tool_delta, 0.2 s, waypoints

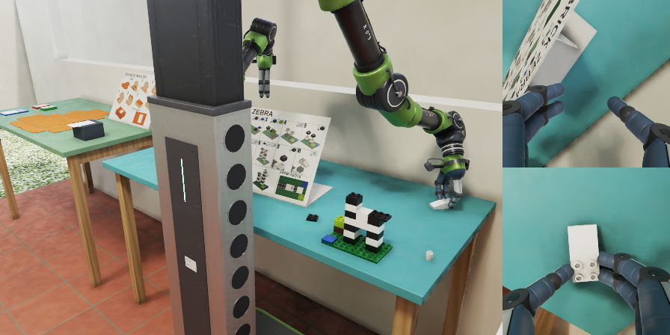R 605 557 1152, 0 100 0, -5 0 100, 25, tips 0 -22 144, 12 20 146, -12 20 146. L 47 271 1538, 0 100 0, 9 0 100, 50, tips 0 34 145, 12 -33 146, -12 -33 146. Base. Camera 581, -1 35 94, 100 2 0

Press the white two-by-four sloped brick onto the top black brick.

R521468477498500510485t500528487i500476491m500475490 L500500500500500500499t500500500i500500500m500500500 B500500500
